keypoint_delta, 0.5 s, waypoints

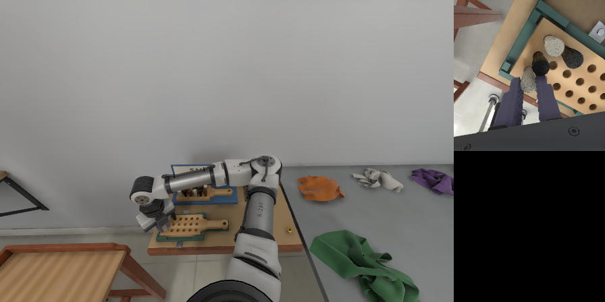R -242 583 291, 0 100 2, 69 -1 72, 17. Base. Camera 649, 0 60 80, 100 0 0

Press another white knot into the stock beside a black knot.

R500500501491499488512499509
